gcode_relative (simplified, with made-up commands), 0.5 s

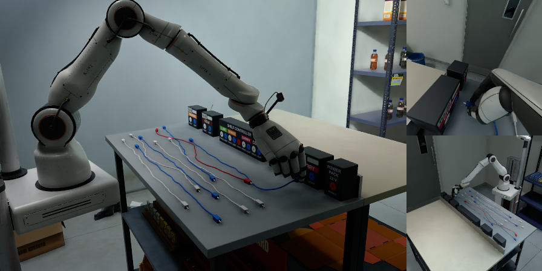R 635 -407 53, 38 -6 -92, -26 -96 -4, 0, tips 21 52 176, 23 82 178, 10 64 89, -14 61 80, -32 59 72. Base. Camera -206 -1062 492, 57 77 -28, 80 -61 -4

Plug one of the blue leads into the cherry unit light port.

G91 G1 X12.3 Y-2.4 Z-0.4 A0.0 B0.1 C-1.3 S0.0
M100 (middle) 0.1 -1.3 3.3
M100 (ring) 0.1 -1.3 2.3
M100 (little) 0.1 -1.1 1.2
